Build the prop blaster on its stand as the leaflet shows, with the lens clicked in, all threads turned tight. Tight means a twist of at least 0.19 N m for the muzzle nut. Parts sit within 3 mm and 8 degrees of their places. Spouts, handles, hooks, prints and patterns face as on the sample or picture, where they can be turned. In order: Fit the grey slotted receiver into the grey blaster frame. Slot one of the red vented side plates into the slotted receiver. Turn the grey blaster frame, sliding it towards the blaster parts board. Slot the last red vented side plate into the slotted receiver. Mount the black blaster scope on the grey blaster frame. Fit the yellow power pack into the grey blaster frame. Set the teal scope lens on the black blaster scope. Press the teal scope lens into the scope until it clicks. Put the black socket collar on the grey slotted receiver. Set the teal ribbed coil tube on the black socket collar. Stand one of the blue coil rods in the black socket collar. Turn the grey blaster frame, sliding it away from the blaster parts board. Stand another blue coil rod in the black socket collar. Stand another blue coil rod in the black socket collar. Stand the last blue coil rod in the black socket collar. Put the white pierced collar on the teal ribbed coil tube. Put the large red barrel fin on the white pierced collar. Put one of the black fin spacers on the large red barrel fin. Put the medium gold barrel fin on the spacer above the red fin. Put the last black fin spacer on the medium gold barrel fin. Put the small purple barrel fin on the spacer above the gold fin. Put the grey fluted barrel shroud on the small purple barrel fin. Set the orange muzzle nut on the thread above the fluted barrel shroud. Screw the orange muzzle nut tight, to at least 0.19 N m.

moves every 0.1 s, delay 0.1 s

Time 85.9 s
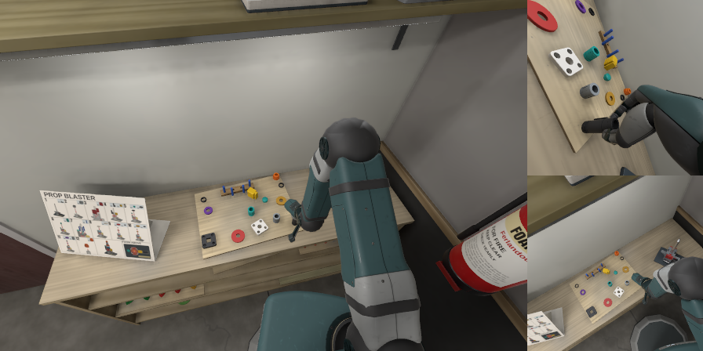C551 R530707365527595515451500587010t514529624i515564625m506544569e535569323 E511551

R503501502494521514500
R503502501496521515500t502509498m500500497
R503502501497522515500
R504502500498522515500m500501497
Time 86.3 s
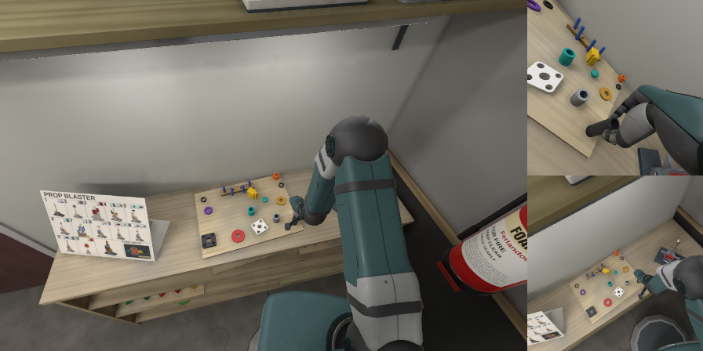C551 R530707366508600502480500598011t514529624i515564625m506544565e537567323 E511551

R503502500500521515500
R503503499501521515500
R503503498502521516500
R503503498503521516500
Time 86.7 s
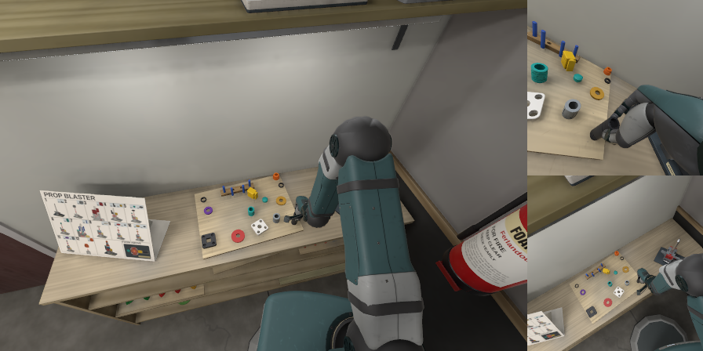C551 R531707366486599502512500599011t514529624i515564625m506545562e539568324 E511551

R503504498503517513500
R502504498503512510500
R500503499502507506500
R500503499
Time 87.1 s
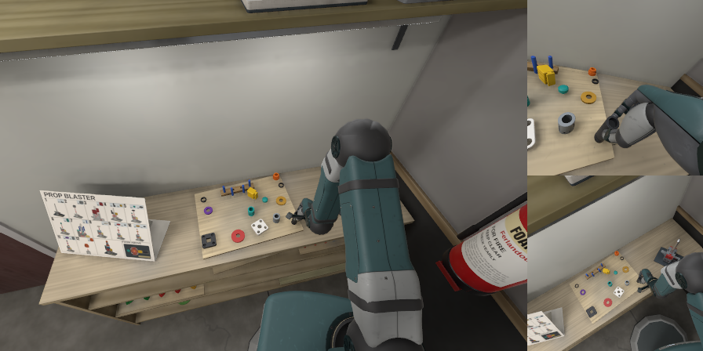C551 R531707366469594512536500593011t515529624i515564625m506545562e540571325 E511551

hold
hold
hold
R499501500t501505499i501496499
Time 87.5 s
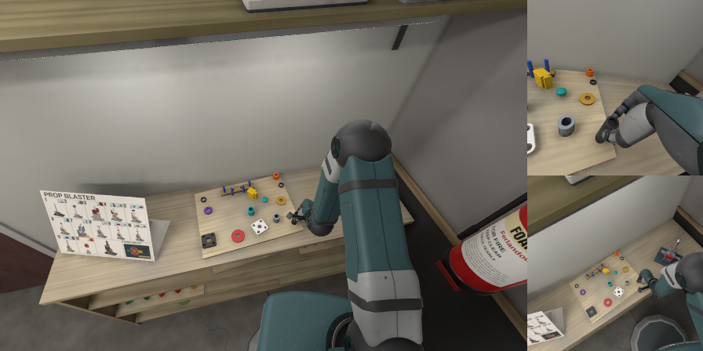C551 R531707366467594514539500592011t515529624i515564625m506545562e541571326 E511551

R499500500t500501500i500500501
Rt500498500i500502500
Rt500496500i500504500
Rt500492500i500508499m500500502
